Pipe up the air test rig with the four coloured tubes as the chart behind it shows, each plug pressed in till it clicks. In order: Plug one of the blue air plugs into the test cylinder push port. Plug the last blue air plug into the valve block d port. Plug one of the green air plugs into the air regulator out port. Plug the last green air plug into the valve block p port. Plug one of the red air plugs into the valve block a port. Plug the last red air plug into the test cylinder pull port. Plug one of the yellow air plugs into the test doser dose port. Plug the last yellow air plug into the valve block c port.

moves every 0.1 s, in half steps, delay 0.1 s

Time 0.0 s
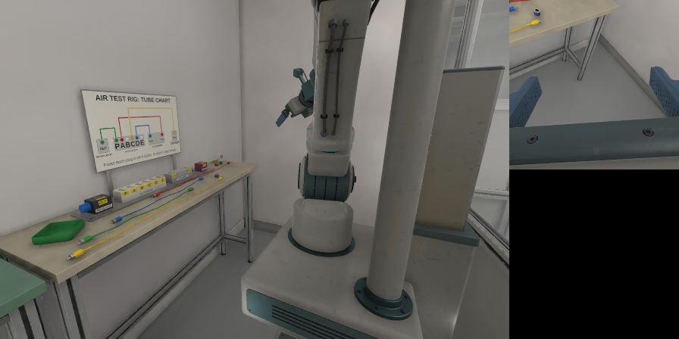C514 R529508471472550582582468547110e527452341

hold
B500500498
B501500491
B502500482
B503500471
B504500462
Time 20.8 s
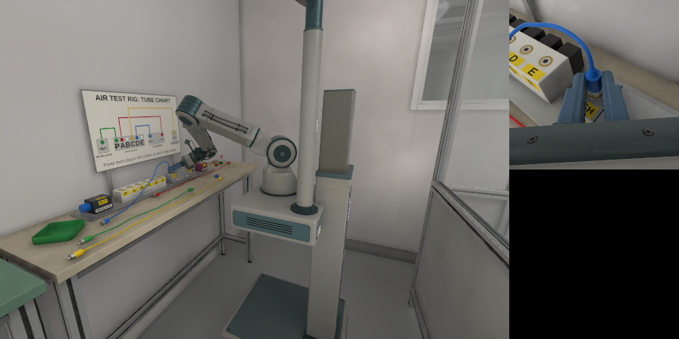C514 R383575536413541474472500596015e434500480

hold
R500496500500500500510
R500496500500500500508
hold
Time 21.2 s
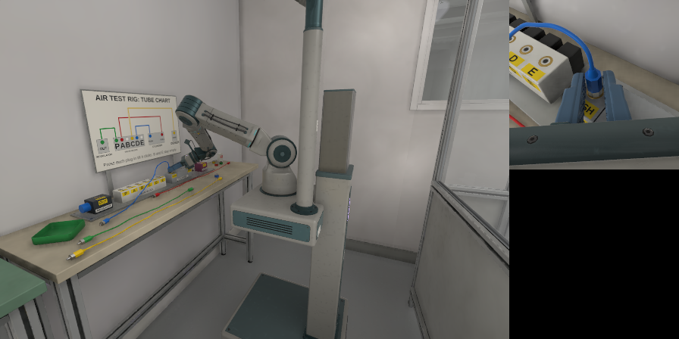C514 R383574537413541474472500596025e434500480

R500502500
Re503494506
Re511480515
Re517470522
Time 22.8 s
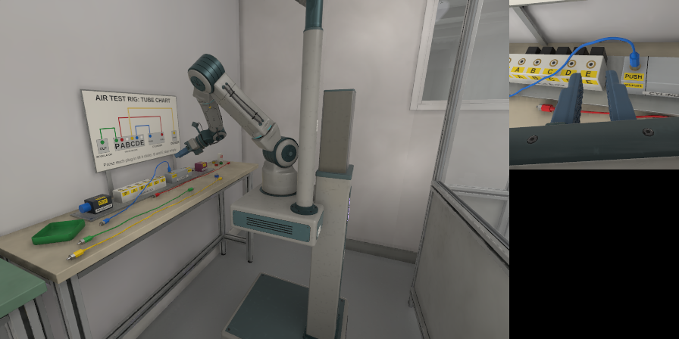C514 R401552519414551506517518597023e460469446

R510454437489528494500e658420486
R508460438489528491500
R506460435488528490500e617466477
R501462434488528490500e606472495
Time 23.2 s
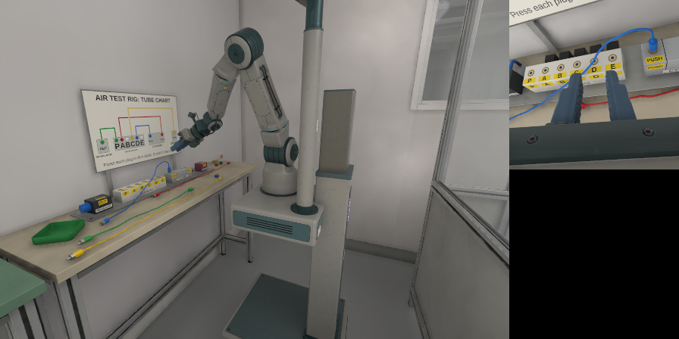C514 R403542506420557519538524589023e491454439

R498468436488526490500e597466538
R497476440486524491500
R493482442485524489500
R489490434482526486500
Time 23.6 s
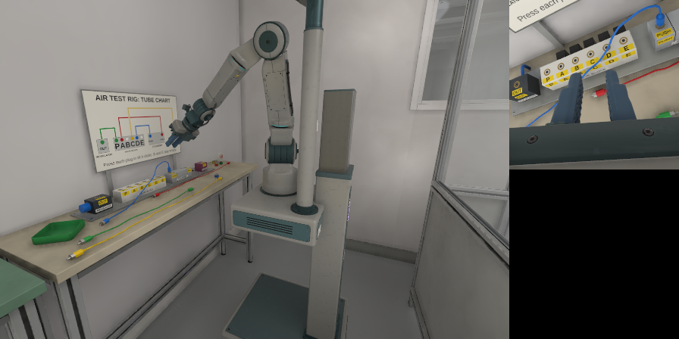C514 R404536493429564527556529578023e510447446

R487502433479524484500
R486506440481520485500e461502655
R484506453482518487500e447514646
R479514454479516486500e431524615
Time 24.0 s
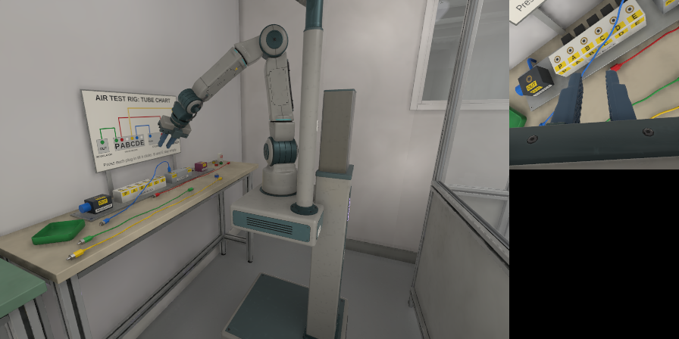C514 R402535479440575529570531564023e510444474

R474526445477518483500e416532586
R469536439472518482500
R464546443471518480500
R463550445468516480500
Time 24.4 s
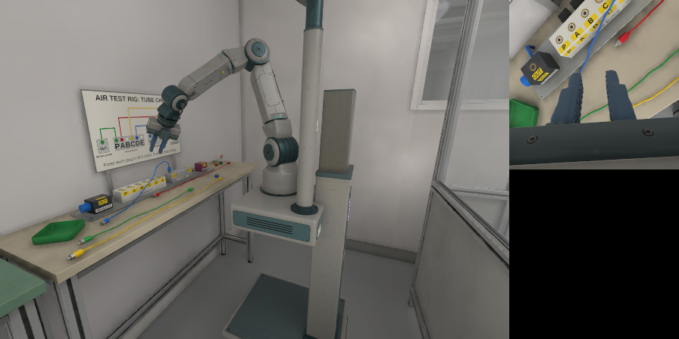C514 R398539470451584524580532551023e494450494

R461554446468516480500
R460556447468514480500
R458558446470514482500
R460558444468514483500
